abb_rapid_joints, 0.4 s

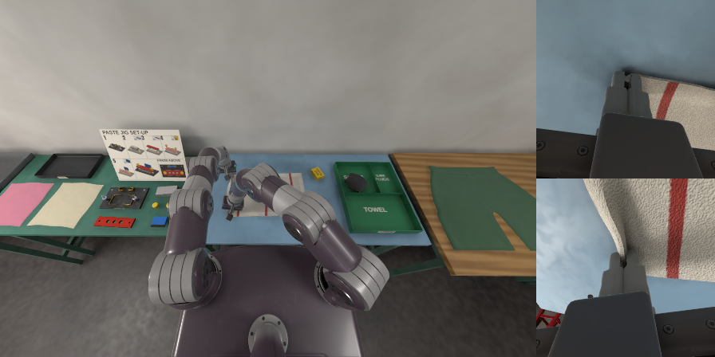R joints -43 67 24 62 48 21 -5, 390 199 22, -2 34 -94, 5 -94 -34, 5. L joints 5 87 7 39 7 40 -6, 622 218 16, 12 -7 -99, 5 -100 7, 5. Torso joints 792. Base. Head 0 56. Camera 14 2 876, 56 0 -83, 0 -100 0
T_ROB_R: MoveAbsJ [-43.1,67.2,23.8,62.3,48.2,20.5,-4.5], vmax, fine, tool0;
T_ROB_R: g_MoveTo 4.6;
T_ROB_L: MoveAbsJ [4.6,86.6,7.5,39.1,6.7,40.2,-6.4], vmax, fine, tool0;
T_ROB_L: g_MoveTo 4.5;
Set_torso [791.7];
Set_base [0.0,0.0,0.0];
Set_head [0.0,55.6];

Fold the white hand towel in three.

T_ROB_R: MoveAbsJ [-42.9,66.7,24.3,62.4,48.7,20.6,-5.2], vmax, fine, tool0;
T_ROB_R: g_MoveTo 3.3;
T_ROB_L: MoveAbsJ [4.2,86.7,7.7,39.1,6.8,39.6,-6.1], vmax, fine, tool0;
T_ROB_L: g_MoveTo 3.8;
Set_base [-0.1,0.0,0.0];
Set_head [0.1,55.7];
